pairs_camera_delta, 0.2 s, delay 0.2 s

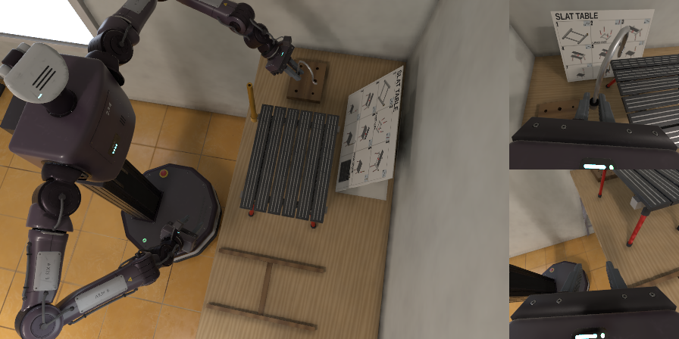R -210 182 1409, 36 -38 85, 90 40 -20, 44. L 154 -334 1438, 71 48 51, -41 88 -25, 16. Base. Camera 1541, -6 -32 -95

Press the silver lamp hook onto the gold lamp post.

R: position x=+0 y=+0 z=+0 rotation rx=+0.0 ry=+0.0 rz=+0.0 | L: position x=-51 y=+15 z=-67 rotation rx=+0.3 ry=+5.6 rz=+16.4 grip=-15 | base forward=+0 left=+0 turn_left=+0.0
